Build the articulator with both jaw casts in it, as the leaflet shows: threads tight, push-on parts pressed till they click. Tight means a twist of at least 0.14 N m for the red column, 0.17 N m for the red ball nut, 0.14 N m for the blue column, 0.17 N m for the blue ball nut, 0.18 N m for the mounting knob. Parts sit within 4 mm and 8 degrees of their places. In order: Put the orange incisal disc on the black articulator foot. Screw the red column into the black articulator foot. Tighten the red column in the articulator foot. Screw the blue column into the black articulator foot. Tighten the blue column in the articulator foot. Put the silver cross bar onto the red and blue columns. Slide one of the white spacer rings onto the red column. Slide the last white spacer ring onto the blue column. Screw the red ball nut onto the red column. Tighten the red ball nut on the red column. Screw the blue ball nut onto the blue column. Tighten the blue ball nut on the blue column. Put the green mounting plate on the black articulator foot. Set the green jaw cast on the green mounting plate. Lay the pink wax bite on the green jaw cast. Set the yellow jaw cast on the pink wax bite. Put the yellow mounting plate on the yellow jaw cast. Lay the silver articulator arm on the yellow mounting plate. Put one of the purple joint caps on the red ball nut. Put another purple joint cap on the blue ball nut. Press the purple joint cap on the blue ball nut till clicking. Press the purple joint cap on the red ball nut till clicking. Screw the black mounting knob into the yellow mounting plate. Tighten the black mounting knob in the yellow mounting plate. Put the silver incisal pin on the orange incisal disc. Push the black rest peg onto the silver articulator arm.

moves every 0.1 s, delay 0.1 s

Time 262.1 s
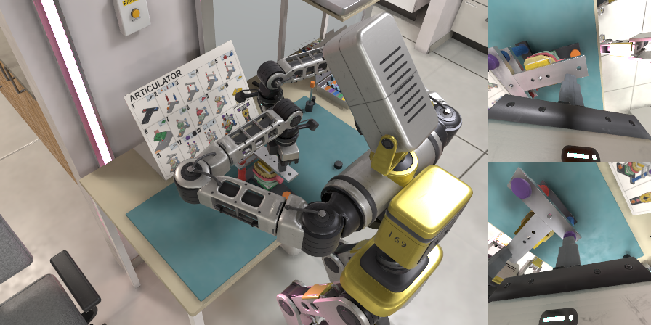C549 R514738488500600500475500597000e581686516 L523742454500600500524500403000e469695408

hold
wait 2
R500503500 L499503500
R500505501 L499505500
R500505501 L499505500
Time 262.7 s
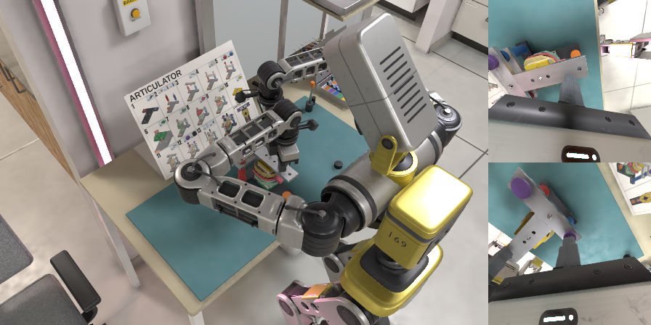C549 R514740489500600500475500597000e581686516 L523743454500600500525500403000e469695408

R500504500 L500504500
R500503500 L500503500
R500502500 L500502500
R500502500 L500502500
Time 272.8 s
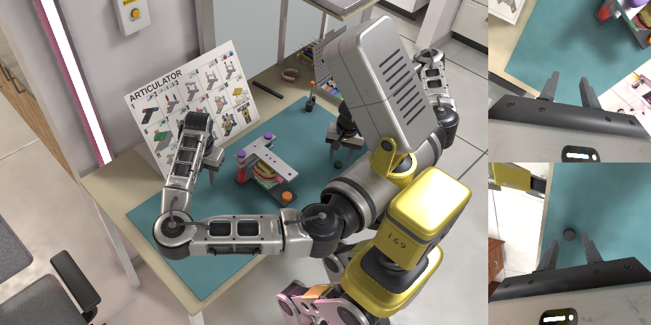C549 R573769487500600500403500526044e634704524 L469740444500600500594500466040e462694372

R500518500500495500500e497504500
R500514499
R500508500
R500504500
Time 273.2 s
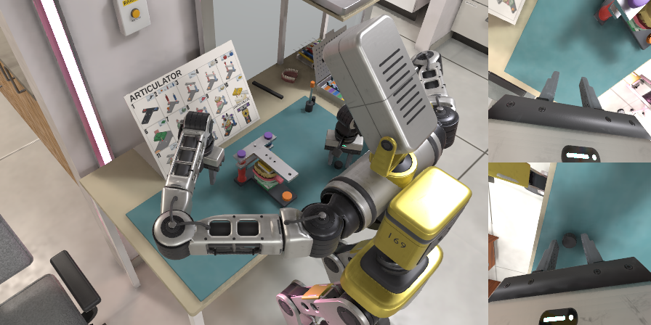C549 R573775487500600500402500521044e633705524 L469740444500600500594500466040e462694372

hold
hold
R500500500500500500460
R500500500500500500460
R500500500500500500467
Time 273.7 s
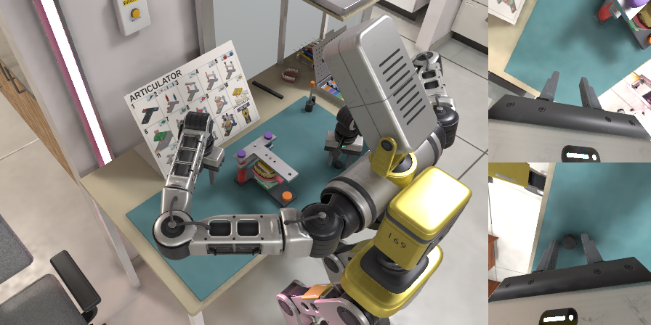C549 R573775487500600500402500521025e633705524 L469740444500600500594500466040e462694372

hold
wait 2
R500491500500499500500
R498483499500497500500
R493480497500492500500
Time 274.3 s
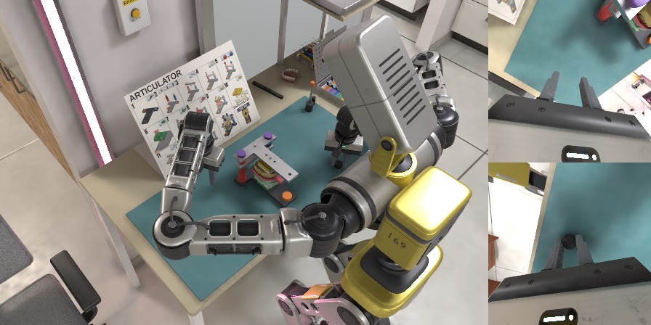C549 R573773487500600500402500520025e633704524 L469740444500600500594500466040e462694372

R487480495500487500500
R480480494500480500500
R474480492500473500500
R467476489500466500500
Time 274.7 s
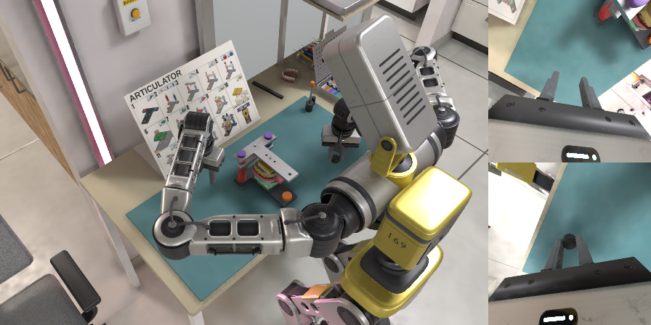C549 R566764484500600500400500496025e622700526 L469740444500600500594500466040e462694372

R461472487500460500500
R458470486500456500500e451481497 Le499500500
R458469486500455500500
R458469486500455500500
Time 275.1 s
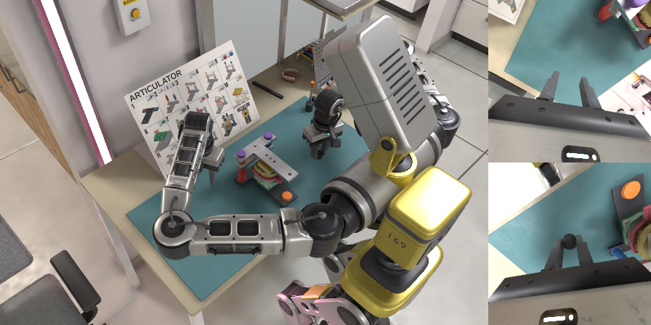C549 R549752479500600500421500439025e601693525 L469740444500600500594500466040e462694372

R458470486500455500500
R458472486500455501500
R459476486500457501500
R465482488500463500500
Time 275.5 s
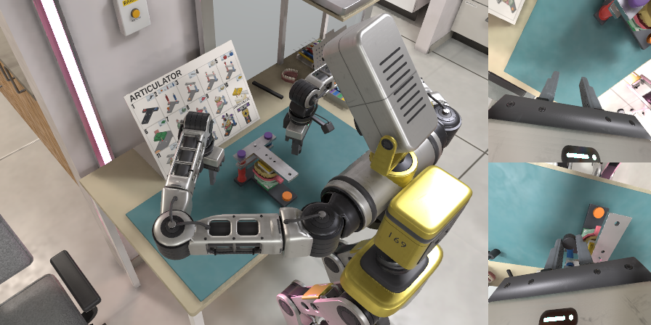C549 R531739472500600500477500403025e584688518 L469740444500600500594500466040e462694372

R471487491500469500500
R479492494500477501500
R486495495500484501500
R488497496500487500500
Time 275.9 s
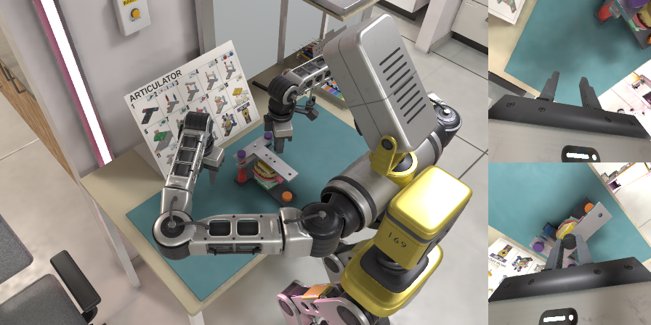C549 R519734468500600500518500402025e575686513 L469740444500600500594500466040e462694372

R489499497500489500500
R493502498500492501500
R496504499500496501500
hold
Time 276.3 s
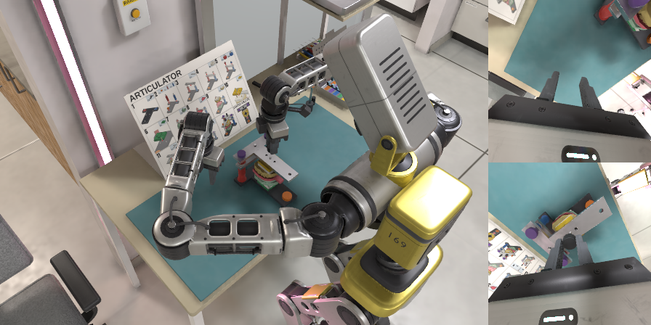C549 R516734467500600500532500405025e573687511 L469740444500600500594500466040e462694372

hold
hold
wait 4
R500508500
R500515499500500499500
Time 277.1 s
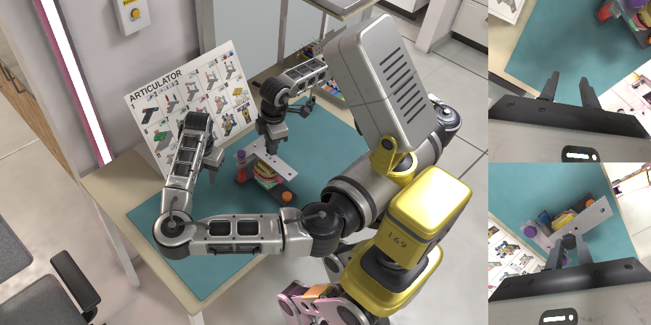C549 R515735467499600500533500405025e573687511 L469740444500600500594500466040e462694372

R500516499
R500513500
R500510500
R500506500
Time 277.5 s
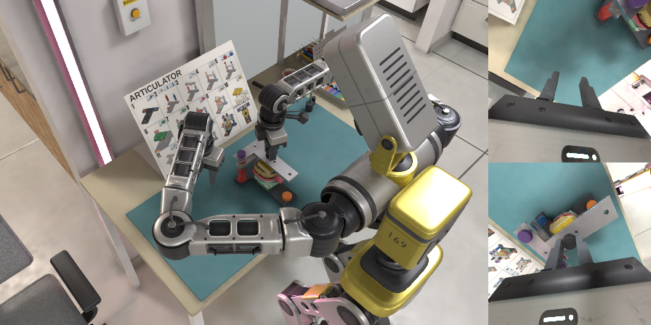C549 R515741467500600500533500405025e572690511 L469740444500600500594500466040e462694372

R500503500
hold
hold
R500502500500524500500
R500502500500548500500
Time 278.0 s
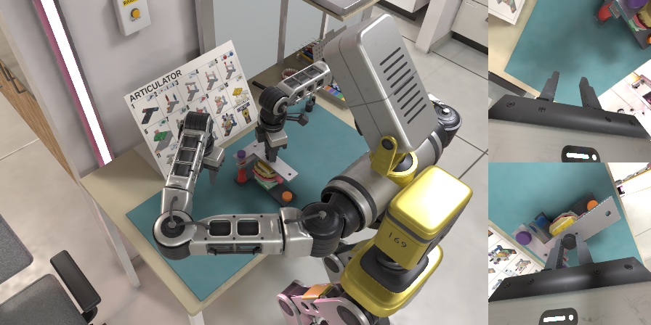C549 R515742467500600500529500404025e572690511 L469740444500600500594500466040e462694372

R500502500500557500500
R500502500500559500500e501495500
R500502500500559500500
R500503500500559500500
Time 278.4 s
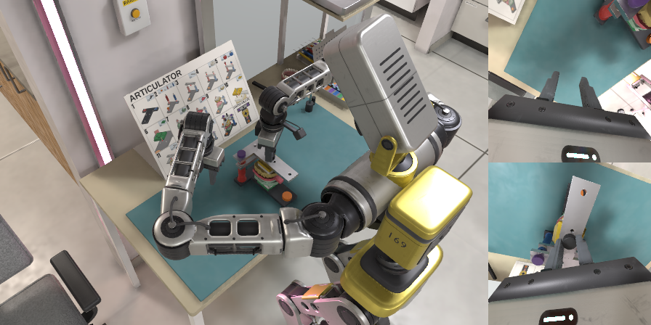C549 R515742467500600500447500415025e572689511 L469741444500600500594500466040e462695372

R500503500500559500500
R500503500500559500500
R500503500500559500500
R500503500500559500500
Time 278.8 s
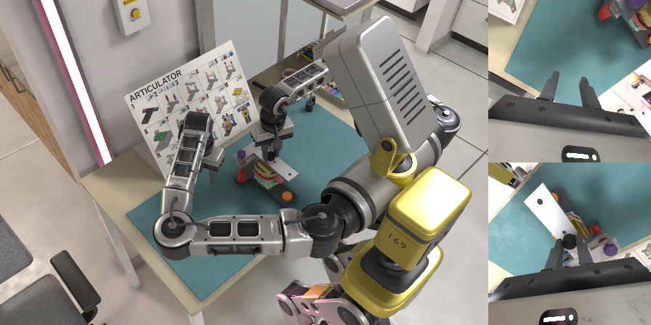C549 R515742467500600500401500487025e573688511 L469740444500600500594500466040e462695372

R500503500500559500500
R500503500501559500500
R500503500501559500500
R500503500500559500500e500493499
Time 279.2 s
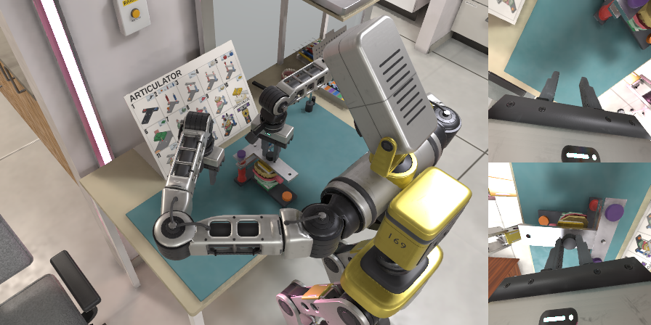C549 R515742467500600500426500568025e573686511 L469740444500600500594500466040e462695372

R500503500500559500500
R500503500500559500500
R500503500500559500500
R500503500500559500500
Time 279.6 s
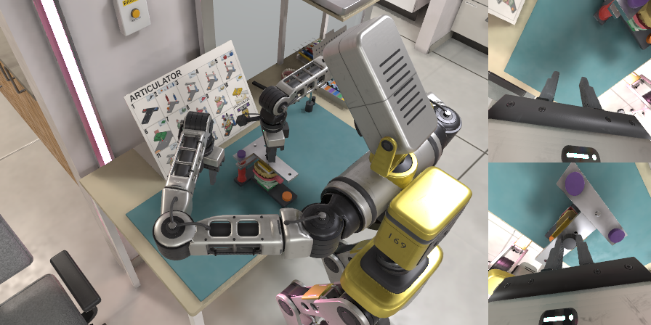C549 R515742467500600500505500600025e573683510 L469740444500600500594500466040e462695372

R500503500500558500500
R500503500500558500500
R500503500500559500500
R500503500500559500500
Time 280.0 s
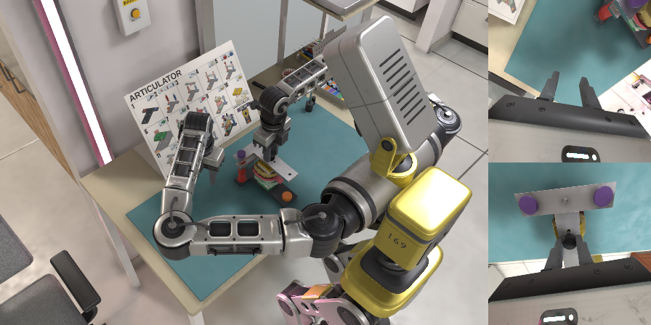C549 R515742467500600500586500551025e573681510 L469740444500600500594500466040e462695372

R500503500500559500500
R500503500500559499500
R500503500500559499500e499489496
R500503500500555500500
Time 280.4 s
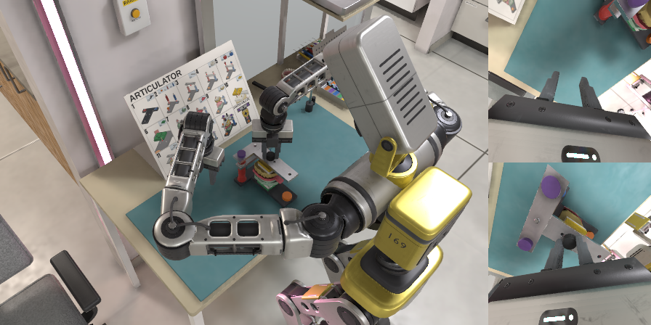C549 R515742467500600500597500477025e573678509 L469740444500600500594500466040e462695372

R500503500500535500500
hold
hold
hold
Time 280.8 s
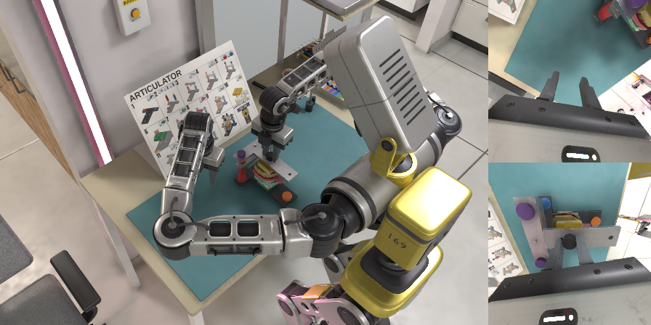C549 R515742467500600500580500440025e573676509 L469740444500600500594500466040e462695372

R500502500500501500510
R500501500500497500500
R500500500500477500500
R500499500500456500500
